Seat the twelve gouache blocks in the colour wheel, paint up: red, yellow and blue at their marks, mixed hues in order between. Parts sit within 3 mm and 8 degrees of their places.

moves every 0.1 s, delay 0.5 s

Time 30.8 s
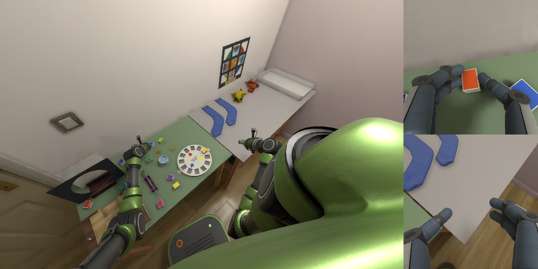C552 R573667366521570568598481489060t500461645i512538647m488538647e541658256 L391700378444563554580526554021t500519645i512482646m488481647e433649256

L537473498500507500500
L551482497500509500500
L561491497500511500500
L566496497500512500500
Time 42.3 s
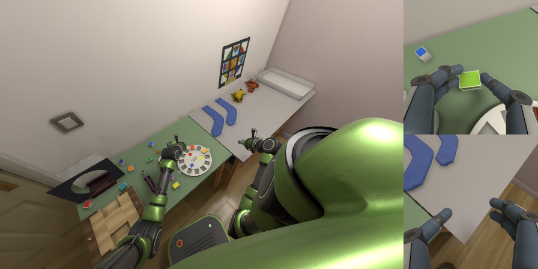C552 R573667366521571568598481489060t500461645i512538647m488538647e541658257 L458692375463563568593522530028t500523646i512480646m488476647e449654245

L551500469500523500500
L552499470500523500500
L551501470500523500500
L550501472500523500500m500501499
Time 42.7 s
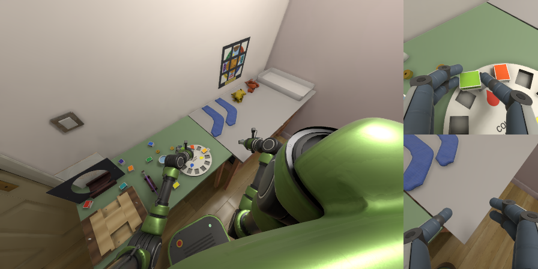C552 R573667366521571568598481489060t500461645i512538647m488538647e541658257 L475692365482563576597522504029t500523646i512479646m488476647e449656237

L543505475500521500500t500499499
L534509480500516500500
L523510486500511500500m500502500
L512507492t500497499i500501499m500504499
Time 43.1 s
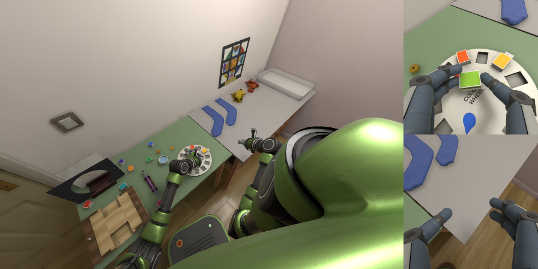C552 R573667366521571568598481489060t500461645i512538647m488538647e541658257 L493692356503563578595522479029t500524646i512478646m488476647e450657233

Lt500495499i500503499m500506499
hold
Lt500495499
Lt500496499
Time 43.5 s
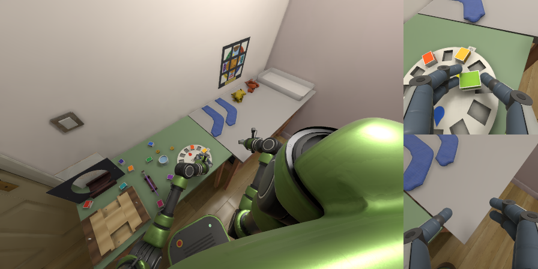C552 R573667366521571568598481489060t500461645i512538647m488538647e541658257 L507694348519563576588523459029t500523645i512478646m488476646e451657232

Lt500498499m500504499
L500500499i500499500
L501502499t500499500
L501504499
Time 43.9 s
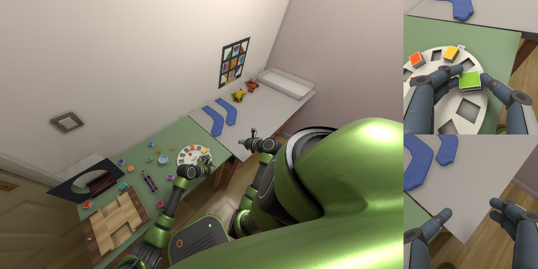C552 R573667366521571568598481489060t500461645i512538647m488538647e541658257 L509695347522562575587523456027t500522645i512480646m488476647e451657232

L500505499t500497500m500505499
L500506499i500501500
L499507499
L499507498t500498499i500500501m500504499
L499506499m500503499
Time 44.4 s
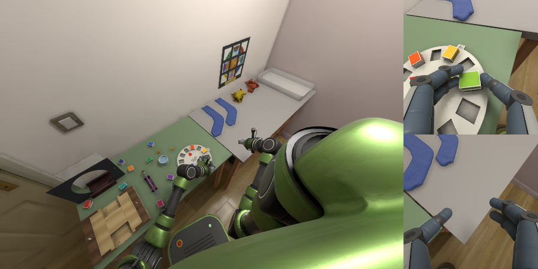C552 R573667366521571568598481489060t500461645i512538647m488538647e541658257 L510696347522563575587523456028t500523645i512480646m488476647e451657232

Lt500499499i500499500
L500501499t500499500i500499500
hold
Lt500498500i500501500m500504499
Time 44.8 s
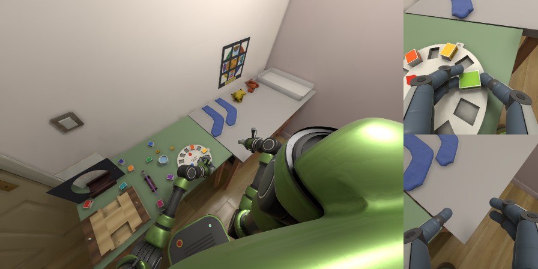C552 R573667366521571568598481489060t500461645i512538647m488538647e541658257 L510698347522563575587523456027t500522646i512481646m488476647e451657232

Li500501500m500505499
Lm500504500
Lt500499500m500502500
Lt500501500i500499500m500500499
Lt500502500i500498500m500499500
Lt500503500i500496500m500497500
Lt500505500i500495500m500496500
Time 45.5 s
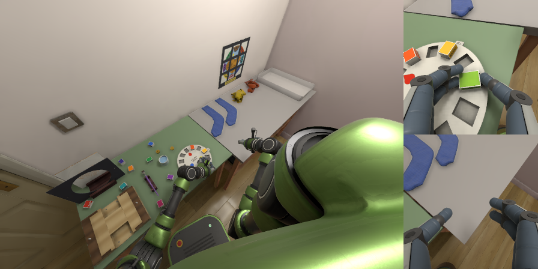C552 R573668366521571568598481489060t500461645i512538647m488538647e541658257 L510699347522562575587523456027t500522645i512480646m488476647e451657232

Lt500510500i500490500m500492500
Lt500519500i500485500m500488500
Lt500520500m500491500
Lt500509500
Lt500501500
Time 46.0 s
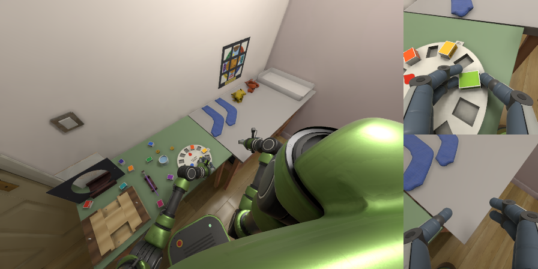C552 R573668366521571568598481489060t500461645i512538647m488538647e541658257 L510699347522562575587523456031t500523645i512477646m488473647e451657232

L499498499
Lt500498501
L499495499
L500492499t500499500
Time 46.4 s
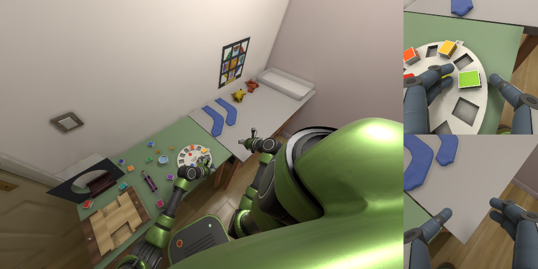C552 R573667366521571568598481489060t500461645i512538647m488538647e541658257 L510699347522563575587523456060t500541645i512464646m488463647e451657232

L496488496499497500500
L489486490499493500500
L478488481498485500500
L467491472498478500500
L458495465498472500500
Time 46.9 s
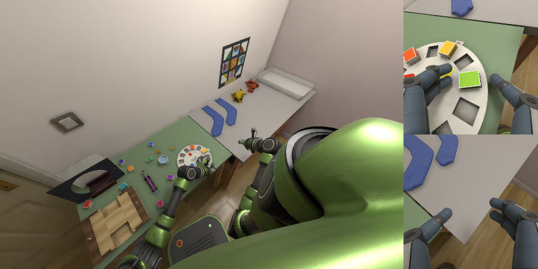C552 R573667366521571568598481489060t500461645i512538647m488538647e541658257 L509699347522563575587523456060t500540646i512463646m488462647e451657232

L454497462498469499500
L453498462497467499500
L453498462497467499500
L453498463497467499500
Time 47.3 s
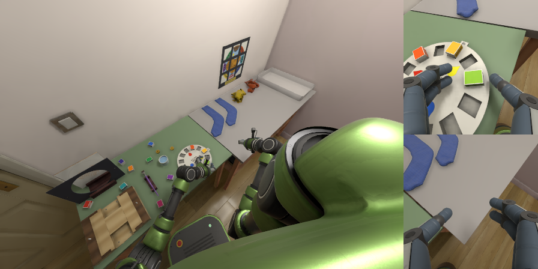C552 R573668366521571568598481489060t500461645i512538647m488538647e540658257 L505695344515564576591522464060t500539645i512462646m488462647e448658226

L453499462498467499500
L454499463498468498500
L455499464498469498500
L460499469498472498500
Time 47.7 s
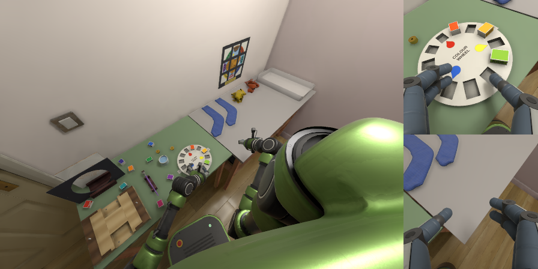C552 R573667366521570568598481489060t500461645i512538647m488538647e541658257 L490694332489566574598521496060t500539645i512462646m488462647e442659212

L468499475499477499500
L479499483499485499500
L488500491500492500500
L495500496
